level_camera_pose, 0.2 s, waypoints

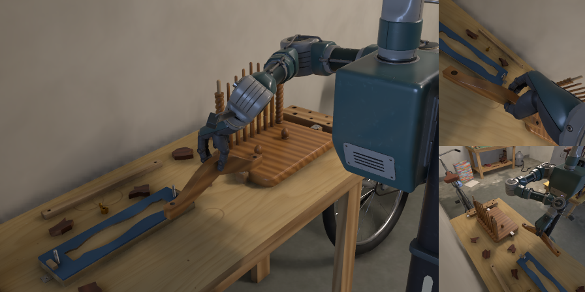R -40 586 1044, -1 100 0, -73 -1 69, 18, tips 15 29 124, 24 62 125, 6 62 125, -10 40 59, -21 38 54. Base. Camera 1558, -2 46 89, 100 5 0
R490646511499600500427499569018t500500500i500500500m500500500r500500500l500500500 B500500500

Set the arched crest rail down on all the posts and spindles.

R496640522499600500427499569003t503528490i498486495m499486494r500500499l501500500
